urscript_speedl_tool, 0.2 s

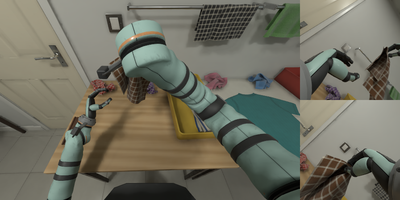R -68 171 345, -14 82 55, -21 -57 79, 0, tips 14 35 103, 17 47 105, 5 44 104. L -178 323 318, 88 -29 38, 47 38 -80, 33, tips 13 -16 105, 18 -62 105, 4 -62 106. Base. Head 0 40. Camera 558, 0 74 67, 100 0 0

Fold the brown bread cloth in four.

speedl(in_tool([0.022, 0.006, -0.010, -0.05, -0.09, 0.18]), a=5) # right
rq_move(255) # right
set_thumb([0.000, 0.000, 0.000]) # right
set_index([0.000, 0.000, 0.000]) # right
set_middle([0.000, 0.000, 0.000]) # right
speedl(in_tool([0.026, -0.006, 0.026, 0.47, 0.31, -0.21]), a=5) # left
rq_move(156) # left
set_thumb([0.000, 0.000, 0.000]) # left
set_index([0.000, 0.000, 0.000]) # left
set_middle([0.000, 0.000, 0.000]) # left
set_base([0.000, 0.000, 0.00])
set_head([0.00, 0.00])
